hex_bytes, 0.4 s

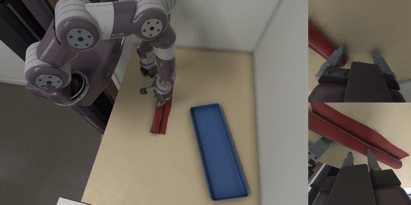R -64 779 424, -25 97 7, 44 18 -88, 43. L -99 809 574, 0 100 0, -61 0 79, 90. Base. Camera 826, -9 88 46, 99 11 0

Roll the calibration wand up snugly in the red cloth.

81F81B8038008008008B57F97FB8078008008000B5800800800
